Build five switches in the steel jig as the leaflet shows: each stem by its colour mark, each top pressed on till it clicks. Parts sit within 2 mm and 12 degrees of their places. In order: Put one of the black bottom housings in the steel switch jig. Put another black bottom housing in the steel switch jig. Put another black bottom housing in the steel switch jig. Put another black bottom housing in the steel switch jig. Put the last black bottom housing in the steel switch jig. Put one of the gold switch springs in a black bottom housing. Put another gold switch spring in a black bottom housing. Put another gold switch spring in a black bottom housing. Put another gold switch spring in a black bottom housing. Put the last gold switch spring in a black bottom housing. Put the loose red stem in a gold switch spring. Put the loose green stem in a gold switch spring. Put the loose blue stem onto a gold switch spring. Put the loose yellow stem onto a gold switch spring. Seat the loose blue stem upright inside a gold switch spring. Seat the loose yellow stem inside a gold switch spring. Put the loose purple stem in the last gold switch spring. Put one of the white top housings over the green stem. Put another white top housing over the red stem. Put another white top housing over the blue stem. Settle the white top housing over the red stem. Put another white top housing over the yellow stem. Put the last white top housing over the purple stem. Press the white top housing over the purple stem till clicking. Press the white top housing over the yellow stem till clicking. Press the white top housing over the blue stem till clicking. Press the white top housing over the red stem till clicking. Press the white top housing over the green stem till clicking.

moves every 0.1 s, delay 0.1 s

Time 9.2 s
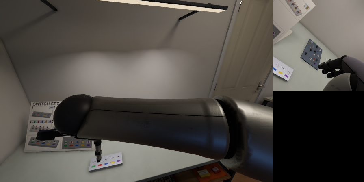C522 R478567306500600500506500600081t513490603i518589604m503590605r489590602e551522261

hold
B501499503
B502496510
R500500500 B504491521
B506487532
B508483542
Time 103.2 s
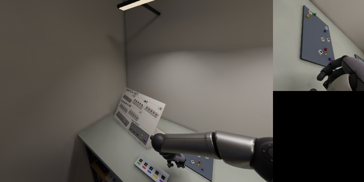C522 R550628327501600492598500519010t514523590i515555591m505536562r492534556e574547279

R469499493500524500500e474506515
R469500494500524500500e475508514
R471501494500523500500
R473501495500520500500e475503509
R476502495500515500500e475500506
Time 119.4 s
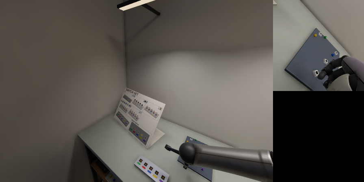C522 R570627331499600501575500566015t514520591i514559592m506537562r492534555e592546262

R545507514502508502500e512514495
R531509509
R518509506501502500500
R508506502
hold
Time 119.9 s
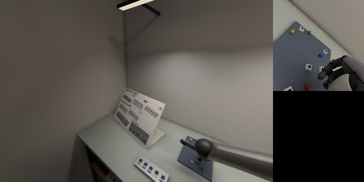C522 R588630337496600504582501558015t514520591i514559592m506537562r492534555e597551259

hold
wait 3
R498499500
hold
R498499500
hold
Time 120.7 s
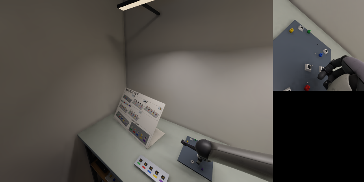C522 R589631337496600505582500557015t514520591i514559592m506537562r492534555e598551260

hold
R499503500t501505500i501495500
R499508499
R499510499i501495500
R499510499500501500500t500502500i500495500
R499507500t500501500i501495500
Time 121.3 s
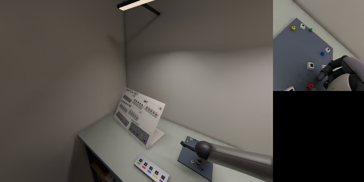C522 R589634337496600505582500557008t515525591i515554592m506537562r492534555e597552260

R499504500t500501500i501495500
R499502500t500502500i501495500
Rt500503500i500495500
Rt500503500i500495500
Rt500504500i500495500
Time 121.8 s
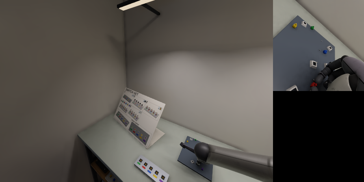C522 R589636337496600505582500557002t515527591i516546592m506537562r492534555e597553262

Rt500504500
Rt500500499i500499499
Rm500500499
Rr500500499
hold
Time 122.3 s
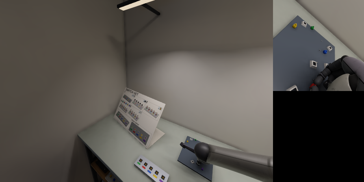C522 R589636337496600505582500557000t515528590i516544592m506537562r492534555e597553262

hold
R499498499t500501500
R499496499
R499491500
R497486500
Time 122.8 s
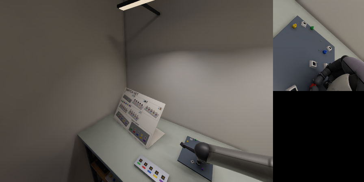C522 R589635337496600505582500557000t515528590i516544592m506537561r492534554e597552261

R488481499
R475480498500499500500
R458483498500496500500e488488507
R444488498500493500500e482488513
R435493498500492500500e477489519
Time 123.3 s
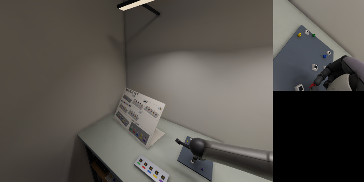C522 R579628337496600505581500559000t515528591i516544592m506537561r492534554e595549261

R431497497500491500500e472489522
R430498497500490500500e469491524
R430499496500490500500e466492524
R430499497500490500500e464494524
R430500496500490500500e462496524
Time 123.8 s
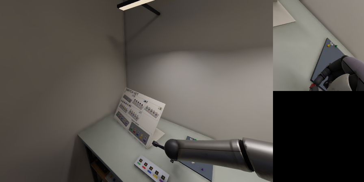C522 R550627335496600504572500569000t515528591i516544592m506537561r492534554e583544270

R430501497500490500500e460498523
R432502497500491500500e459500522
R442504498500493500500
R454507497500495501500
R471510498500497501500
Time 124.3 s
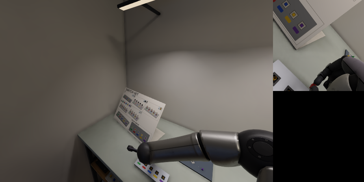C522 R522628334496600504562500578000t515528591i516544592m506537561r492534554e565543280

R485510499
R495507500
hold
hold
hold
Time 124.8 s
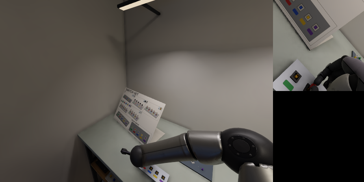C522 R516631333495600504561500579000t515528591i516544592m506537561r492534554e559545283

hold
hold
R500500499
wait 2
R501501499500499500500
R501502499
R501503499
R500503500
R499502499
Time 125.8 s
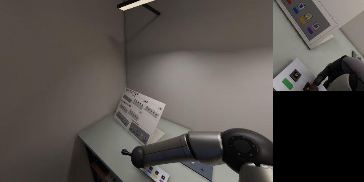C522 R517632333495600504560500580000t515528591i516544592m506537561r492534554e560545283

R498501499
R498501498
hold
R499501499
hold
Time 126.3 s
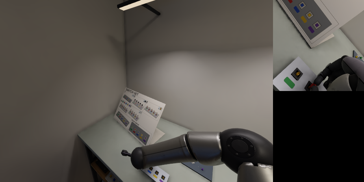C522 R517633333495600504560500580000t515528591i516544592m506537561r492534554e559545283

hold
hold
hold
hold
hold
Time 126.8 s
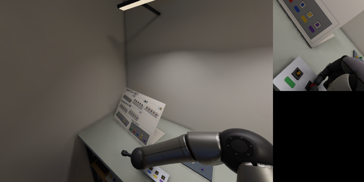C522 R517633333495600504560500580000t515528591i516544592m506537561r492534554e559545283

hold
hold
R499499499500500499500
R499498499
R499494500t500499500i500501500
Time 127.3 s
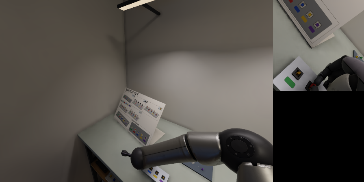C522 R517633333495600504560500580000t515528591i516544592m506537561r492534554e559545283

R501490501t500497500i500503500
R509486504500500501500t500496500i499504500
R520485508500499501500t499491501i498512500e521496491
R534487514500498500500t499493500i498512500m500500501r500500501e530499489
R546491520500496500500t500496500e536503487
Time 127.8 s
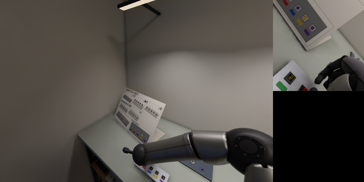C522 R520629334495600503560500580007t514524591i515549592m506537561r492534554e562544281

R555495524500495500500e538506485
R559497526500493500500e539509484
R560499526500492500500e537511484
R560499527501491500500e534513485
R559500527501491499500e530514487
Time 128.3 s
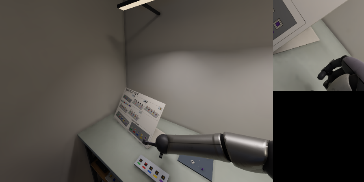C522 R542627345494600503553501585015t514520591i514558592m506537562r492534555e578546275

R559500527501491499500e526516489
R559499526500491499500e522517491
R560499526500492500500
R560499526501492500500
R559499527501491500500
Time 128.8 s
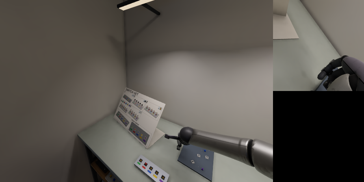C522 R568627357494600502541501591015t514520591i514558592m506537562r492534555e589553271

R559499527501491499500
R559500526501492499500
R554503524
R547506521500497499500
R533508514500498499500
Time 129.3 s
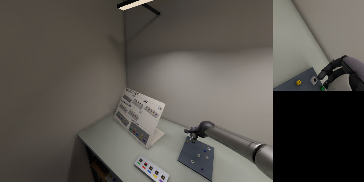C522 R594628369494600502531500595015t514520591i514558592m506537562r492534555e592564273

R520509508
R509506503
hold
R500500500
hold
